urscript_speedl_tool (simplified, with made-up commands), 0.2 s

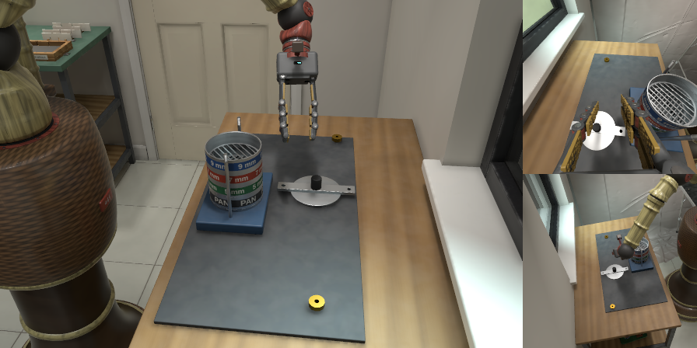R 71 518 916, 0 73 -69, -100 -1 -1, 46. Base. Camera 709, -1 57 82, 100 3 0

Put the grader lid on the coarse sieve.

speedl(in_tool([-0.134, -0.103, 0.084, -0.46, -0.02, 0.50]), a=5)
rq_move(166)
set_base([0.000, 0.000, 0.00])
